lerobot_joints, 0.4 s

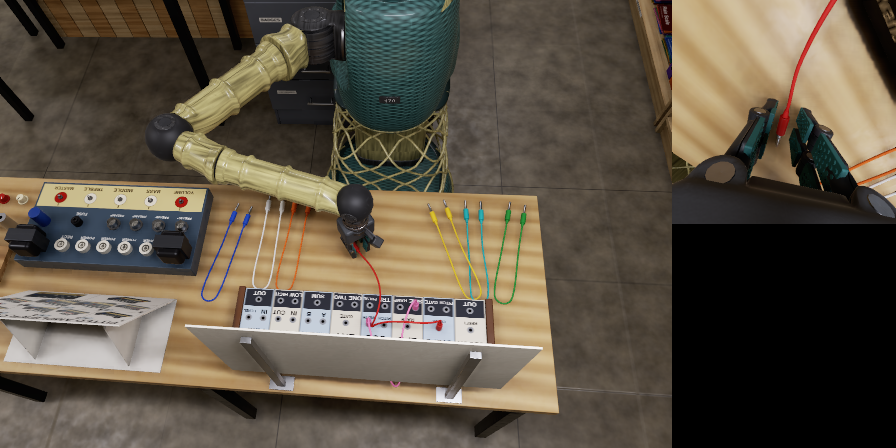R joints 100 39 83 117 98 87 43, 630 -69 879, -2 -1 -100, 55 -84 0, 28. Torso joints 523. Base. Camera 1233 19 2160, -46 -10 -88, -8 99 -7
{"j1.pos": 100.2, "j2.pos": 39.4, "j3.pos": 82.8, "j4.pos": 116.8, "j5.pos": 97.8, "j6.pos": 87.0, "j7.pos": 43.5, "grip.pos": 25, "t1.pos": 522.8, "forward.pos": 0.0, "left.pos": 0.0, "turn_left.pos": 0.0}

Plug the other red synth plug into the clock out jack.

{"j1.pos": 99.6, "j2.pos": 39.1, "j3.pos": 82.4, "j4.pos": 116.0, "j5.pos": 97.1, "j6.pos": 86.4, "j7.pos": 41.7, "grip.pos": 25, "t1.pos": 522.8, "forward.pos": 0.0, "left.pos": 0.0, "turn_left.pos": 0.0}
